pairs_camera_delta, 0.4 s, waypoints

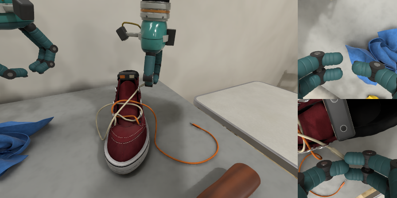R 4 -41 350, -5 83 56, 16 -55 82, 0, tips 0 -7 129, 12 4 130, -12 3 129. L -248 -52 279, -1 82 57, -43 51 -75, 11, tips 0 14 129, 12 -14 131, -12 -13 131. Base. Head -12 30. Camera 1058, 0 -86 -50

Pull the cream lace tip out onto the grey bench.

R: position x=+6 y=-5 z=+2 thumb thumb_x=+0 thumb_y=+2 thumb_z=-2 index index_x=+0 index_y=-2 index_z=-1 middle middle_x=+0 middle_y=+0 middle_z=+0 | L: position x=+0 y=+0 z=+0 thumb thumb_x=+0 thumb_y=+0 thumb_z=+0 index index_x=+0 index_y=+0 index_z=+0 middle middle_x=+0 middle_y=+0 middle_z=+0 | base forward=+0 left=+0 turn_left=+0.0
